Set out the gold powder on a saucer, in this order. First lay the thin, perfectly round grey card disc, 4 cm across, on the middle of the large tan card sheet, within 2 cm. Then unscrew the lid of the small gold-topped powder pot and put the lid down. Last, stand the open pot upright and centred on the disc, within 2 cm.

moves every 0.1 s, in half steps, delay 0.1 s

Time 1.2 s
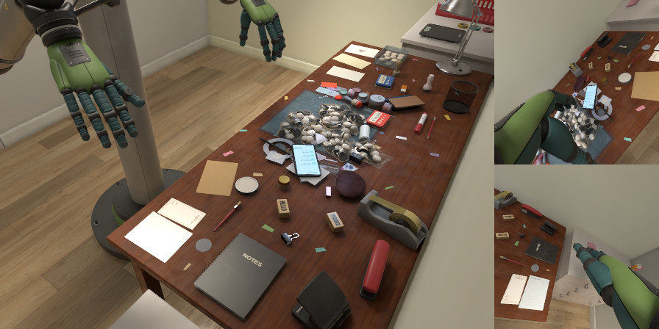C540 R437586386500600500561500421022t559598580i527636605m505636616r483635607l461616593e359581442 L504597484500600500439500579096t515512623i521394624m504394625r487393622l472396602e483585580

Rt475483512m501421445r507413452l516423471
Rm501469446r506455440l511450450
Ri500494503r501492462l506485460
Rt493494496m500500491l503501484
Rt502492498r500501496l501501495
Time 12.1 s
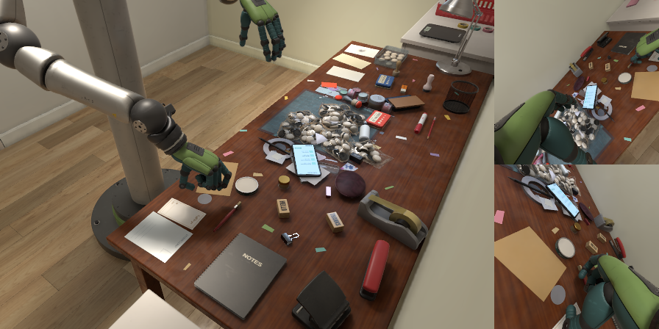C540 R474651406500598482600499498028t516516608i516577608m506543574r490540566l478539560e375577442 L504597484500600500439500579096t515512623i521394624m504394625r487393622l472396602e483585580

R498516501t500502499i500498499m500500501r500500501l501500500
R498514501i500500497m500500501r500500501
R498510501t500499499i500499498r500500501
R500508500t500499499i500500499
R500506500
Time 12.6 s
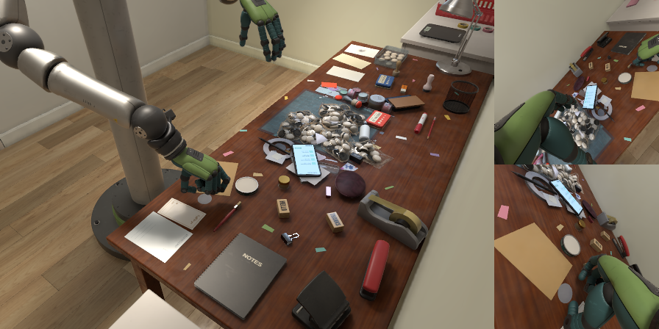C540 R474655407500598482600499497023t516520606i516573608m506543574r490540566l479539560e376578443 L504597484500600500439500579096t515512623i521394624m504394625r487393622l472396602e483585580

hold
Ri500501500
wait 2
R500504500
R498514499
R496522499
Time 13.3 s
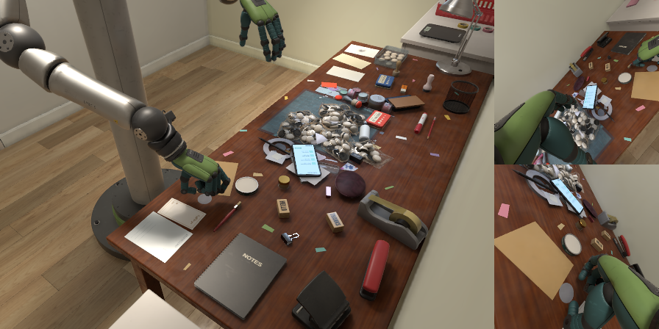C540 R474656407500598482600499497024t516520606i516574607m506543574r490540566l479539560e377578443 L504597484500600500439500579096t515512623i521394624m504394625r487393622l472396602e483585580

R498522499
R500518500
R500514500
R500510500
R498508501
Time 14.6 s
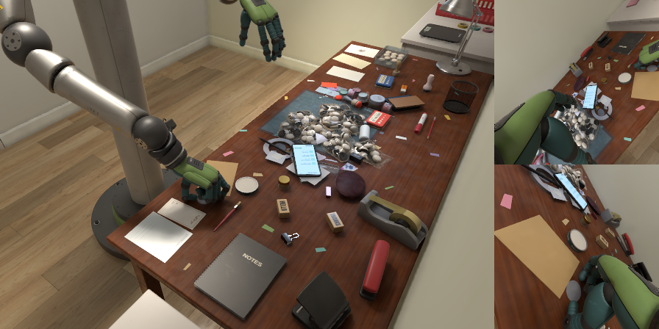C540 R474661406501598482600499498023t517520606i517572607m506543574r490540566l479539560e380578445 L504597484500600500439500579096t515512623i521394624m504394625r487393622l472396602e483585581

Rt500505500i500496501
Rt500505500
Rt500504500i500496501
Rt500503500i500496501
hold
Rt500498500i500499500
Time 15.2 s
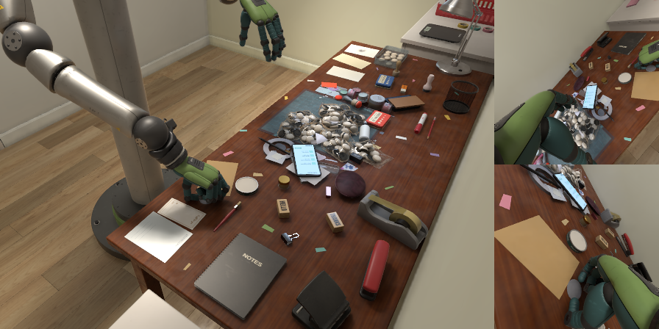C540 R474661406501598482600498497016t517525606i517569607m506543574r490540566l479539560e380578445 L504597484500600500439500579096t515512623i521394624m504394625r487393622l472396602e483585581

Rt500501499i500497499m500500498r500500499l500500499
Rt501504499i501495499m500500497r500500497l500500497
Rt501504499m500500497
Rt501505499i501494499m500500497r500500497l501500497
Rm500500497r500500497l501501497
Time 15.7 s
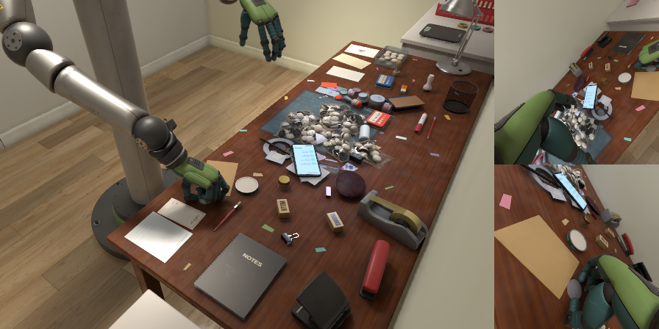C540 R474661406501598482600499497015t517525606i517568606m506543571r490540563l479539557e380578445 L504597484500600500439500579096t515512623i521394624m504394625r487393622l472396602e483585580

R494510502t501505499i501494499m500500497
Rt500502500i500497500m501500497r500500497l500500498
Ri500498500m501500497r500501498l500500498
Rm500501498l500501499
R496510501
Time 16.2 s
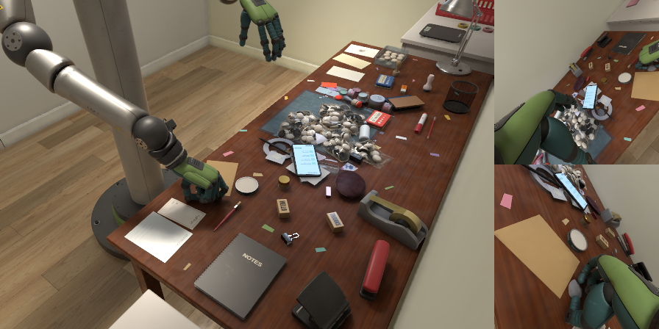C540 R474661406501598482600499497012t516527605i518566606m507544566r491541559l479540553e380578445 L504597484500600500439500579096t515512623i521394624m504394625r487393622l472396602e483585580

hold
hold
R496504501
R496496501
R498482501t501502500i501496500m500500501
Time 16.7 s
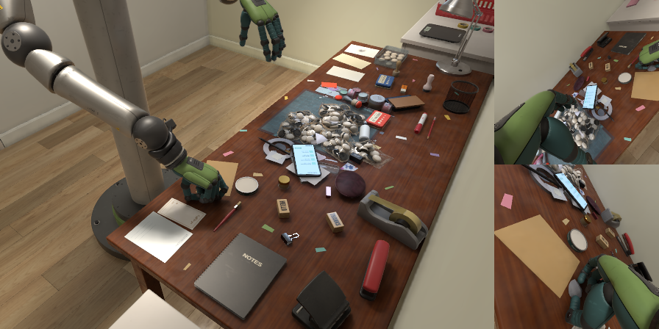C540 R473660406500598482600499497012t516528605i518566607m506544566r490541559l479541553e379578444 L504597484500600500439500579096t515512623i521394624m504394625r487393622l472396602e483585581

R502466506
R508458521t501503500
R513462540500502500500i500499500m500500499r499501499l500500499
R519476561i499500500
R523494570i499501500r499500500l500499500
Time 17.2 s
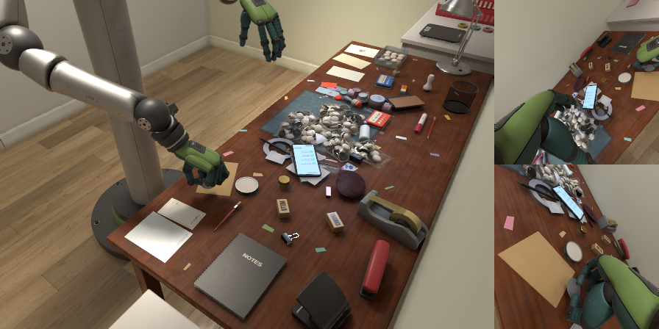C540 R476652415500598482600499496007t518531605i518562606m506544566r490542558l478541553e374580445 L504597484500600500439500579096t515512623i521394624m504394625r487393622l472396602e483585580

R522516567t500499501m500500501r500500501l500499501
R518530551t500497501i500503501m500500506r500499504l500499504
R508536529
R503522510i500502501m500500506
Rm500499504r500500502l500500502
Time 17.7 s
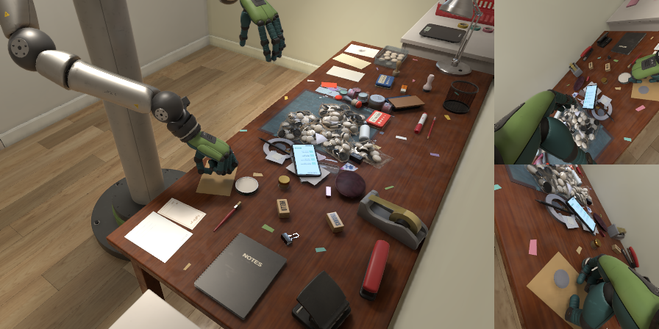C540 R480658426500598482600499496011t518529606i518565607m506544572r490541562l478540557e377583452 L504597484500600500439500579096t515512623i521394624m504394625r487393622l472396602e483585580

Rr500500502
R500500500r500500502l501500502
Rr500500502
hold
Rl500499501
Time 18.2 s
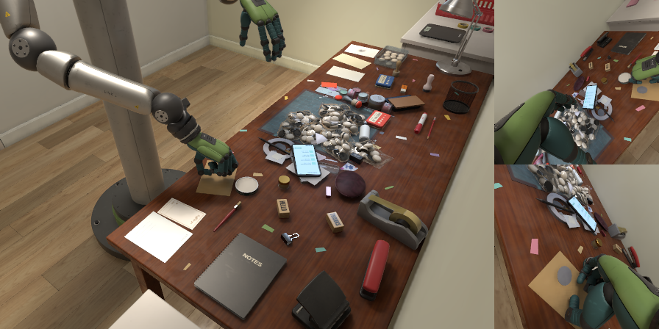C540 R479658426500598482600499496011t518528606i518566608m506543574r490541565l479540559e377583452 L504597484500600500439500579096t515512623i521394624m504394625r487393622l472396602e483585581

Rr500499501
hold
hold
hold
hold
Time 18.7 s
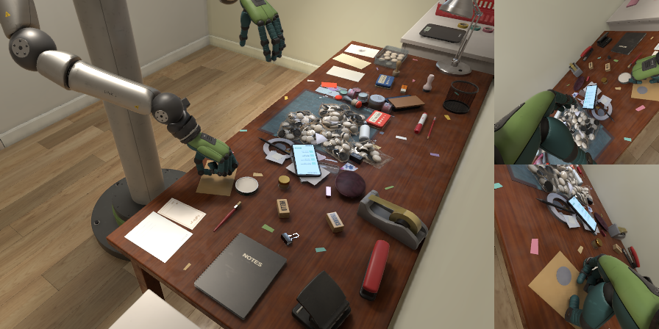C540 R479658426500598482600499496011t518528606i518566608m506543574r490540566l478539560e377583452 L504597484500600500439500579096t515512623i521394624m504394625r487393622l472396602e483585581

hold
hold
R498498501
R493482504503502495500
R485470506506504490500
R474478511508506485500
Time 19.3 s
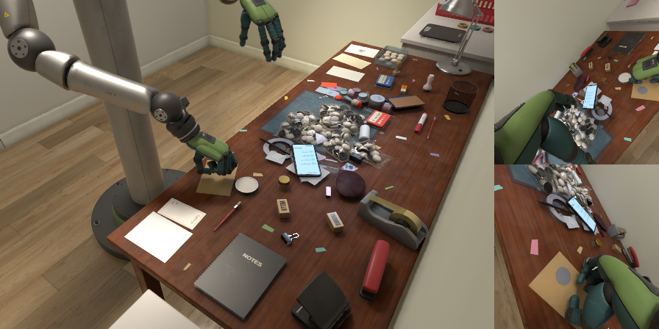C540 R479656426501599483600498496011t518528606i518566608m506543574r490540566l478539560e375584452 L504597484500600500439500579096t515512623i521394624m504394625r487393622l472396602e483585581

R465492516511508478500
R462500519514510474500
R462502519514510475500
R467502515511508480500
R476502511508506483500
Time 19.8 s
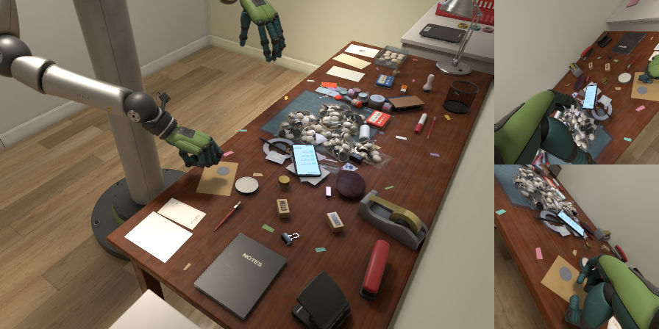C540 R470653431521597493597478486011t518528606i518566608m506543574r490540566l478539560e356589455 L504597484500600500439500579096t515512623i521394624m504394625r487393622l472396602e483585581

R487502506
R494500502501502498500
hold
hold
Ri499501500
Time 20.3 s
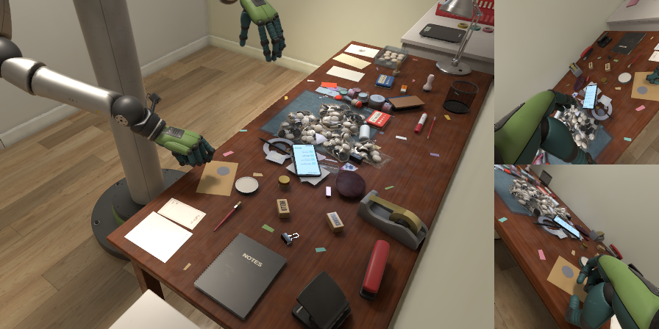C540 R468653432527596495595473483011t518528606i518566608m506543574r490540566l478539560e353590456 L504597484500600500439500579096t515512623i521394624m504394625r487393622l472396602e483585581

Rt513506503i499510505m500500506r500500501
Rt535523500i497533510m498511531r500501517l501499504
Rt546541489i501561500m497554550r497527548l497508529
Rt535554475i509562486m498597528r492579546l487543544
Rt507554467i509538484m500597494r493598515l479577523
Rt488539475i508513491r496576484l482571499
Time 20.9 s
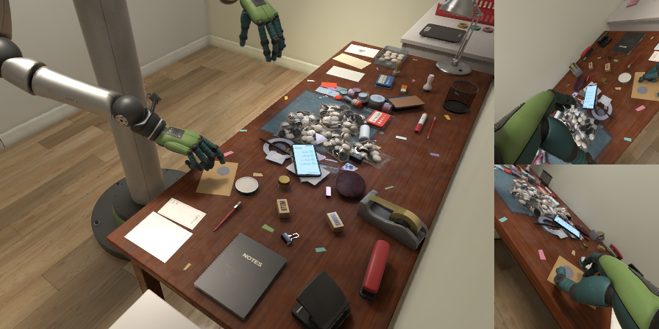C540 R468653432527596495595473483034t570575593i521633607m503616625r485589622l469560601e353590456 L504597484500600500439500579096t515512623i521394624m504394625r487393622l472396602e483585580

Rt490518487i504506494m501512492r500524488l495538487
Rt494504499i503501500m500492506r501504497l500512491
Rt497493509i503493506m500448522r502472515l502497502
Rt490485516i502478517m501405497r505423507l507459513
Rt481480516i502475517m501407456r507404467l516424493
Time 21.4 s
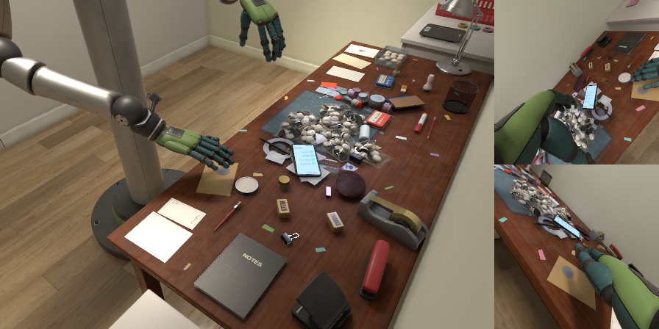C540 R468653432527596495595473483012t556599581i528635606m504616624r484621615l460614593e353590456 L504597484500600500439500579096t515512623i521394624m504394625r487393622l472396602e483585580

Rt480484511m501445442r505433441l516430462
Rt486491504r503477451l517465455
Ri500494503l506494473
Rt498497500m500500493r500500496l500500492
R502502499t499497501m500501495r499501496l500500495
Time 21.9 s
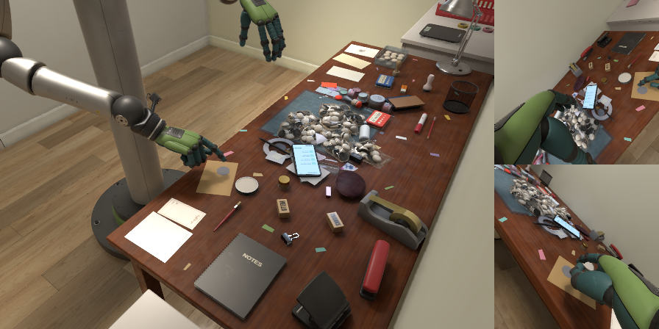C540 R468653432527596495595473483000t534581594i529612621m506539569r491537562l478537559e353590456 L504597484500600500439500579096t515512623i521394624m504394625r487393622l472396602e483585580

R500516500t499498500l500501496
R500530500r500500498l500500498
R500536500r500500499l500501499
R500532500
R500520500
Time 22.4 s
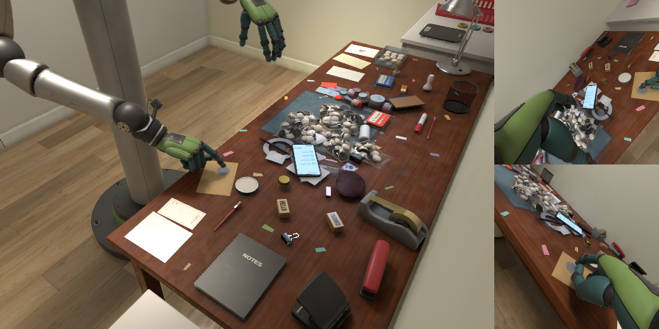C540 R468660432527596495595473483000t533578594i529610622m506540564r490537559l478537555e355589456 L504597484500600500439500579096t515512623i521394624m504394625r487393622l472396602e483585580

hold
hold
R500502500
R497502495
R493502489
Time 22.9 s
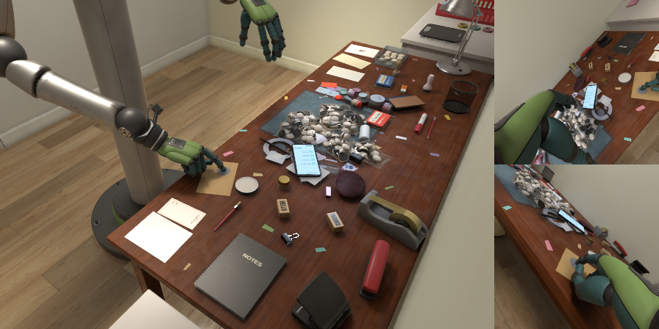C540 R468661432527596495595473483000t533578594i529610621m506540564r490538559l478538555e356589455 L504597484500600500439500579096t515512623i521394624m504394625r487393622l472396602e483585580

R492502486i499499500
R491502484
R491502484
R494500485
R492502486
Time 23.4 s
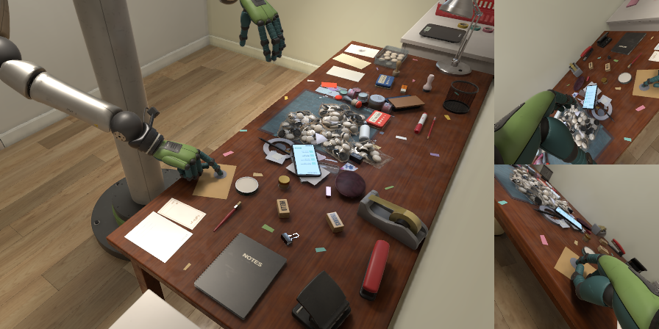C540 R465662428527596495595472483000t533578594i529610621m506540564r490538559l478538555e355587452 L504597484500600500439500579096t515512623i521394624m504394625r487393622l472396602e483585581

R492502488
R495500491i499498501
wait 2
R500502500
hold
Ri500498501 Li499500500m500507500r500502500
Li497500500m500533494r500520501l501508504
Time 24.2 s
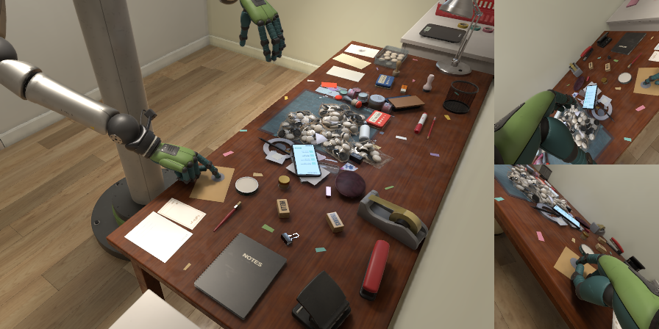C540 R464662426527596495595472483000t533578594i528610621m506540564r490538559l478538555e354586450 L504597484500600500439500579096t515512623i521394624m504394625r487393622l472396602e483585580

Li495500500m501555473r501551487l503537506
Li495500500m502551457r502562458l507561486
Lm502528461r502542447l506553460
Lm501508478r502515462l505527456
Ri500497500 Lm500503492l501504474
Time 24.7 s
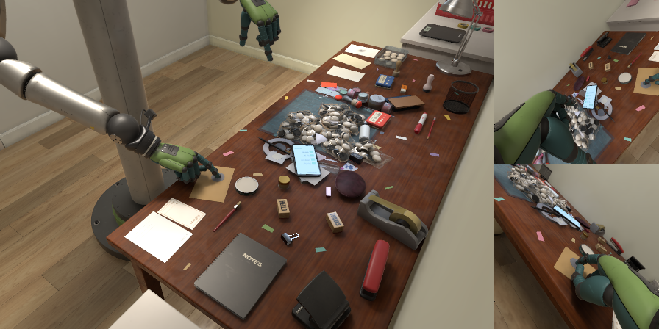C540 R464662426527596495595472483000t533578594i529610621m506540564r490538559l478538555e354586450 L504597484500600500439500579072t515512623i515395624m506456582r489460576l479461579e483585580

Lm500500494l500500491
Lr500500498
Ri500497501 Lr500500498l500500498
Ri500498501 Lr500500498l500500498
Lt500499500i500504501r500500498l500499497
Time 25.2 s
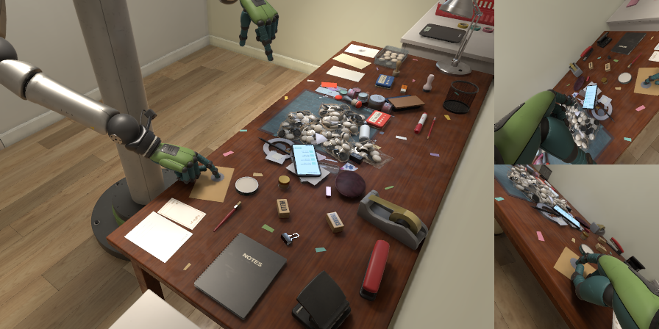C540 R464662426527596495595472483000t533578594i529609621m506540564r490538559l478538555e354586450 L504597484500600500439500579072t515512623i515395624m506456574r490460567l479461562e483585580

L497510490500504500500t500494502i500512502
Ri500497502 L491524475502510501500t500488501i500517501
L485542460504518501500t500485501i500514501
L480556447504524501500i500511500
L478562442504526501500t500490500i500512500
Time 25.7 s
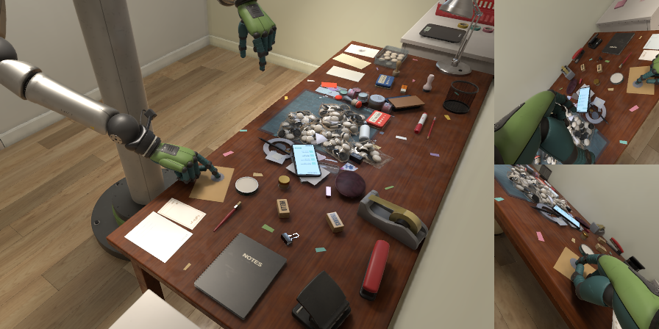C540 R464661426527596495595472483000t533578594i529609622m506540564r490538559l478538555e354586450 L501606476499600503449497586047t515497625i515414626m506456574r490460566l479461560e483586576

Ri500498500 L477564438505528503500t500488500
L477566438505528503500t500489500i500504500
L477566438503528503500t500496500i500506500
L477564438502528501500t500502500i500501500
Ri500498501 L477564438504528501500t500498500
